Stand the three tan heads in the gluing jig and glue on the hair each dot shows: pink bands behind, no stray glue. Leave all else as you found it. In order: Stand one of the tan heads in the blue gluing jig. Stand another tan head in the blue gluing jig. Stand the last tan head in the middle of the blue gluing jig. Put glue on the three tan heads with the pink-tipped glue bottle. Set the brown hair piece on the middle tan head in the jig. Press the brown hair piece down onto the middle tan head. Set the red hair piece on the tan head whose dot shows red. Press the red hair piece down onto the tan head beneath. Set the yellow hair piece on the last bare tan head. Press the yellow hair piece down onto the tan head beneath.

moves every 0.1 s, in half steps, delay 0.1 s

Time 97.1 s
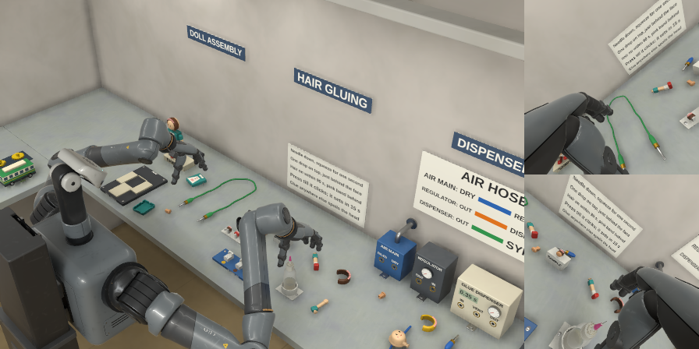C535 R520792578499600500571500570096t517487622i529606624m506607625r482607621e489797488 L438783663500600500428500430096t517513622i529394623m506393625r482393621e340775664

hold
R500496500 L500496500
R500490500e500490500 L500488500e500490500
R500480500e499478499 L500478500e500478500
R499470499e499468499 L500470500e499468499
R499460499e500462500 L499462499e500460500
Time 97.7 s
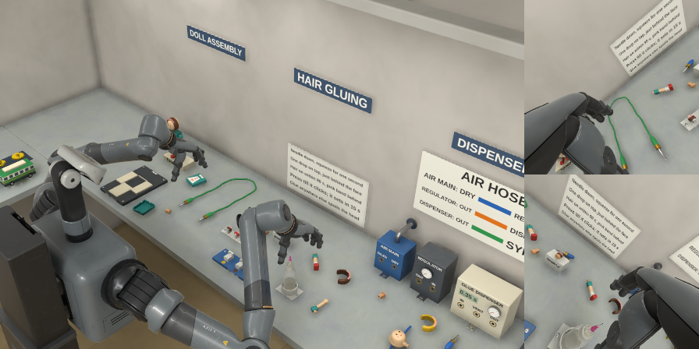C535 R520788578499600500571500570096t517487622i529606624m506607625r482607621e489793488 L438779663500600500428500430096t517513622i529394623m506393625r482393621e340771664

R500450500e503456503 L499452499e501456501
R500448500e504454504 L500448500e504456501
R500456500e501458501 L500456500e503460500
R500458500e500458500 L500458500e500458500
R500456500e500458500 L500456500e500456500
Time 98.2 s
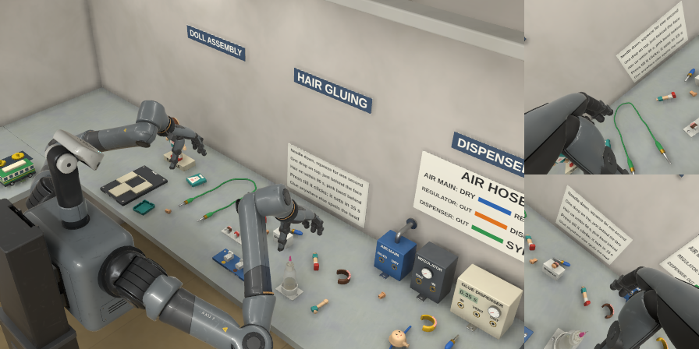C535 R520775578499600500571500570096t517487622i529606624m506607625r482607621e490781489 L438766663500600500428500430096t517513622i529394623m506393625r482393621e341759665

R500456500e500458500 L500456500e500458500
R500460500e499460499 L500460500e500460500
R500460500e499458499 L500460500e499458499
R500458500e500456500 L499458499e499456499
R500456500e500456500 L499456499e500456500
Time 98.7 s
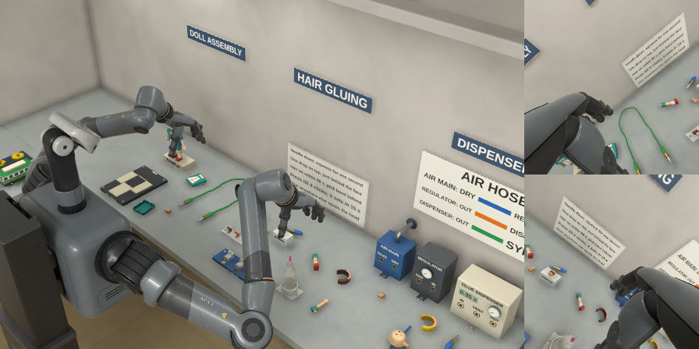C535 R520764578499600500571500570096t517487622i529606624m506607625r482607621e489769489 L438754663500600500428500430096t517513622i529394623m506393625r482393621e341748665

R499456499e500456500 L500456500e500456500
R499456499e500458500 L500458500e500456500
R500458500e500458500 L500458500e500458500
R500460500e500458500 L500458500e500460500
R500458500e500458500 L500458500e500460500
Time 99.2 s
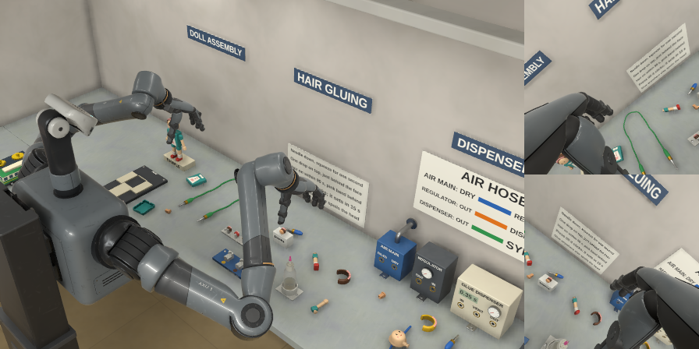C535 R520752578499600500571500570096t517487622i529606624m506607625r482607621e489758489 L438743663500600500428500430096t517513622i529394623m506393625r482393621e341736665

R500458500e500458500 L500458500e500458500
R500458500e500458500 L500458500e500458500
R500460500e500460500 L500460500e499460499
R500462500e499460499 L500462500e499460499
R500466500e497462497 L500466500e496460499
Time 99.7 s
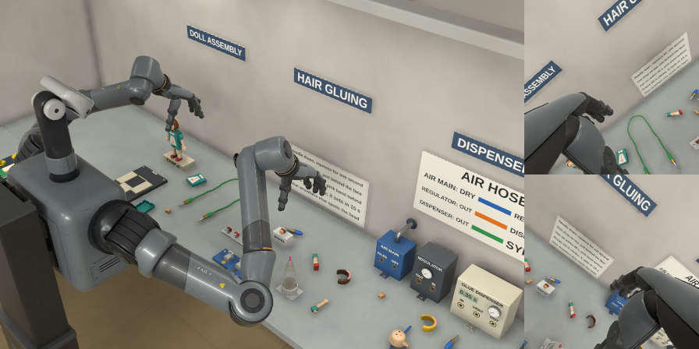C535 R520741578499600500571500570096t517487622i529606624m506607625r482607621e489746489 L438732663500600500428500430096t517513622i529394623m506393625r482393621e341725665

R500474500e496468496 L499474499e496468499
R499486499 L499486499e499482499
hold
hold
hold
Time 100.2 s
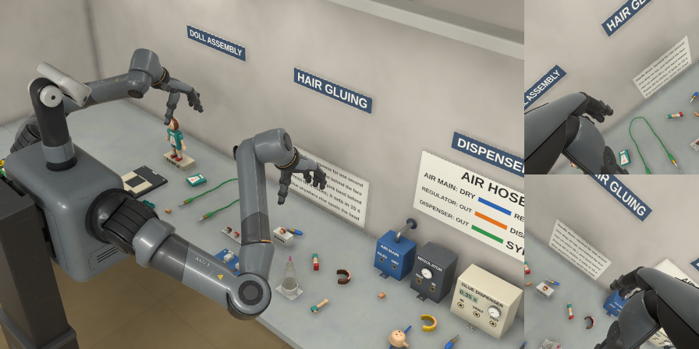C535 R520738577499600500571500570096t517487622i529606624m506607625r482607621e489742488 L438729663500600500428500430096t517513622i529394623m506393625r482393621e340721664

hold
hold
B500500503
B500500515
B500500533
R497498506 L497500503 B500500552
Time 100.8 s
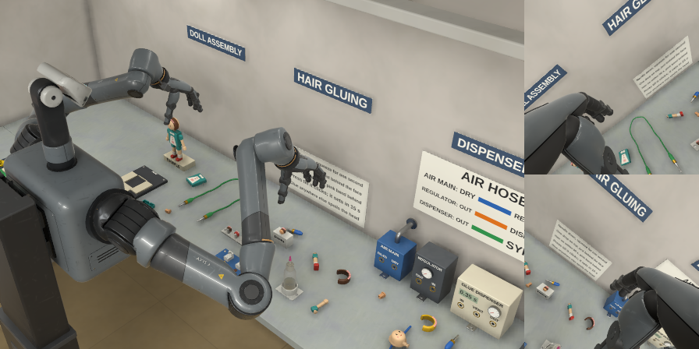C535 R519738581499600500570500572096t517487622i529606624m506607625r482607621e491742493 L435728664500600500430500428096t517513622i529394623m506393625r482393621e335720663

L494500506 B500500562
B500500563
L496498501 B500500555
B500500542
L504498495 B500500524
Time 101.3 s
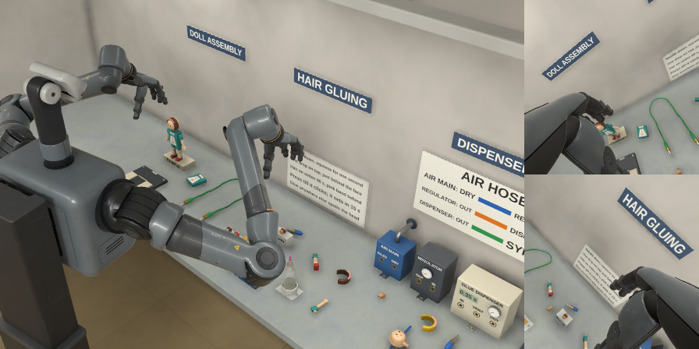C535 R505737612500600500553500585096t517487622i529606623m506607625r482607621e498742519 L406728675500600499447500415096t517513622i529394623m506393625r482393621e309720652

L505500497
R505502497 L506500499
hold
hold
R497498499
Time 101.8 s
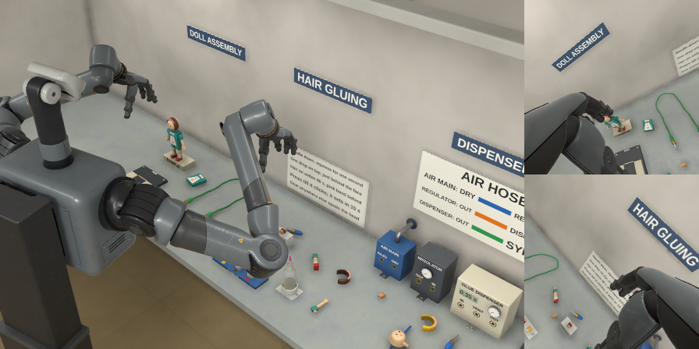C535 R505738614499600500551500586096t517487622i529606623m506607625r482607621e498742520 L403728675500600500449500414096t517513622i529394623m506393625r482393621e308720651

hold
hold
hold
hold
Rm500495500r500499500
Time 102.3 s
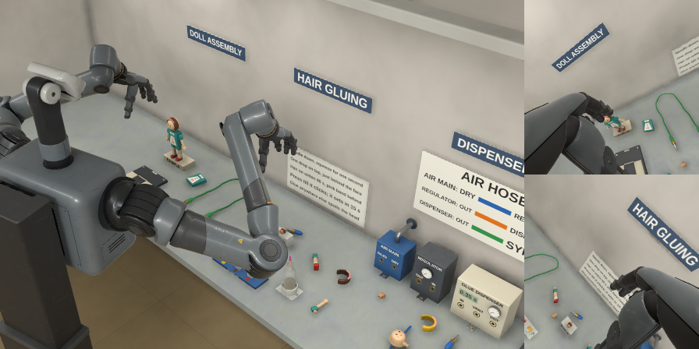C535 R504737614499600500551500586096t517487622i529606623m506607625r482607621e498742520 L403728675500600500449500414096t517513622i529394623m506393625r482393621e308720651

Rm500471496r502482501
Rm500447478r504452490
Ri500499500m500447461r505438462
Rm500467456r503455450
hold
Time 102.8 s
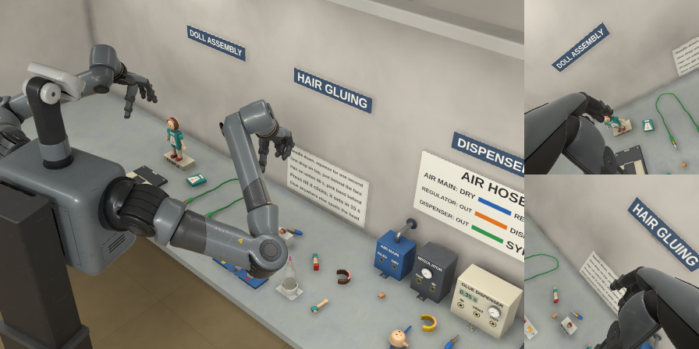C535 R504737614499600500551500586072t517487622i529605624m506547588r487543588e498742520 L403728675500600500449500414096t517513622i529394623m506393625r482393621e308720651

Rr500497480
Rm500499496r500500492
R502502499t500502501i499494502r500500495
R520518487500506500500t500507502i499487502
R545538474500512500500t500511502i499484501 L502500499
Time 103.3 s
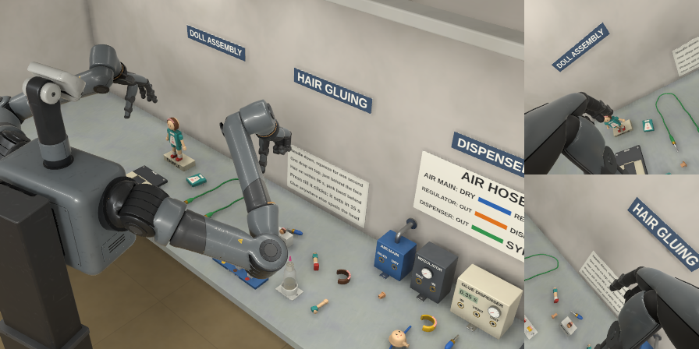C535 R506739614499600500552500585065t517489623i528599625m506544575r487541567e497743519 L403728676500600500449500414096t517513622i529394623m506393625r482393621e308720651

R569556463500516500500t500510501
R581568455500520500500t500512500i499491499
R586574452500522500500t500510500i499489500
R587574454500522500500t500511500i499488500
R585572455497522499500t500511500i499488500 L498500501
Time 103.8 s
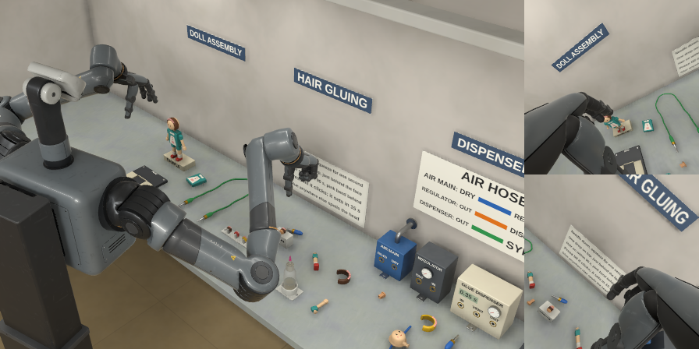C535 R527757602499600500567501575038t517507624i526579625m506544575r487540567e491749506 L404728675500600500449500414096t517513622i529394623m506393625r482393621e309721651

R583574456497522499500t500510500i500495500
R585574455499522498500t500509500i500495500 L498500501
R587574454499522498500t500508500i500497500
R586572452500522500500t500499500i500496500
R587572454500522500500t501512497i499484496m500500498r500500498
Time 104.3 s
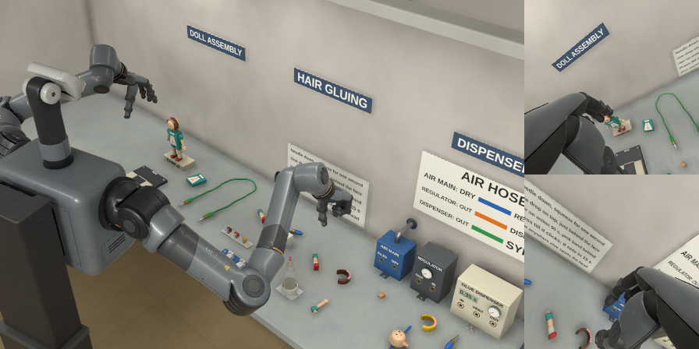C535 R550777589498600499580502559022t517519624i526571625m506544575r487540567e487753501 L403728675500600500449500414096t517513622i529394623m506393625r482393621e308721651

R587574454499522498500t500503500i500499500m500501500r500499500
R587574454501522497500t500511498i499493498m500500499r500500499
R587572454501522497500t499498501i501508502m500500501r500500501
R585572455499522498500
R582570457499520498500
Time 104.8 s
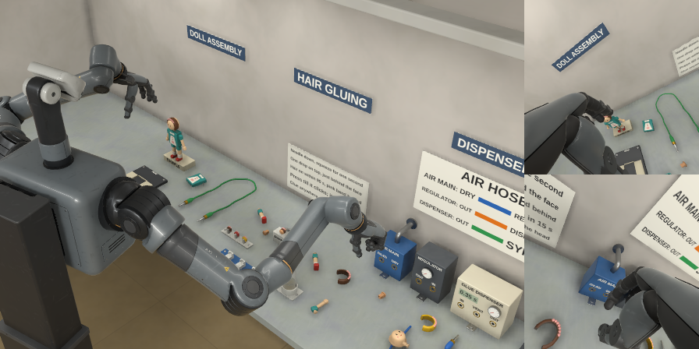C535 R574797576498600499591503542015t517524623i525568625m506544574r487540566e487756506 L403728675500600500449500414096t517513622i529394623m506393625r482393621e308721651

R575568461501518497500
R556562473501514497500
R533554485500510500500
R514532496
hold
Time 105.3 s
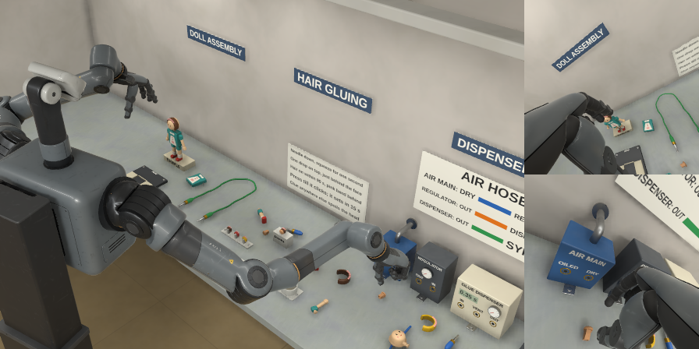C535 R586813569497600499595503531018t517523624i526570625m506544575r487540566e488757515 L403728675500600500449500414096t517513622i529394623m506393625r482393621e308721651

R498500501501500497500
hold
R500500500
R500502500
R491524496
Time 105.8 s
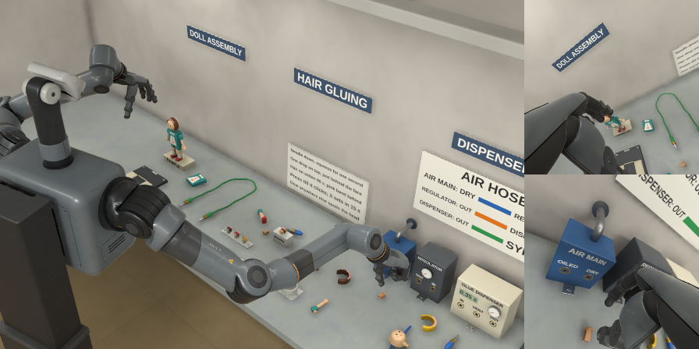C535 R586813569498600499595502531018t517523624i526570625m506544575r487540566e488757514 L403728675500600500449500414096t517513622i529394623m506393625r482393621e308720651

R482548490500502500500
R484556489
R493550493500502500500
R498538501
R501524502
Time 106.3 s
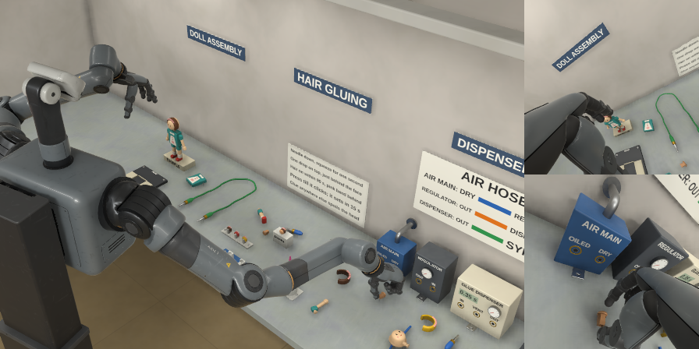C535 R583826568498600499595502530018t517523624i526570625m506544575r487540566e485761516 L403728675500600500449500414096t517513622i529394623m506393625r482393621e308720651

R501516502
R497518499
R497520499i500502500
Ri500502500
Ri500503500
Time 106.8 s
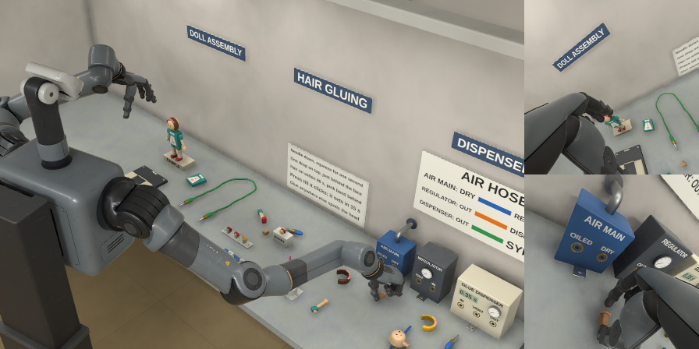C535 R584826568499600500595501530017t516523623i526569624m506544575r487540566e485761517 L402728675500600500449500414096t517513622i529394623m506393625r482393621e308720651

Ri500503501
Rt501502500i500501501
R497512499t501505500i500498501
R496504498i500497500
R499502498t500505500i499495500
Rt500504500i500494500
